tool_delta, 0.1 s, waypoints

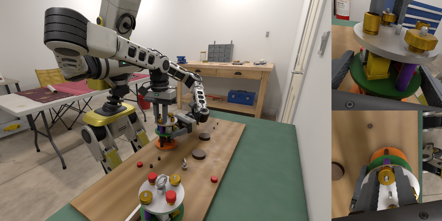R -25 275 609, 0 100 0, -89 0 46, 23. L -4 339 640, -83 9 -55, -56 0 83, 94. Base. Camera 424, -1 36 93, 100 2 0

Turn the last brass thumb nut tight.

R500500501500500488477 L500500500500500501490 B500500501
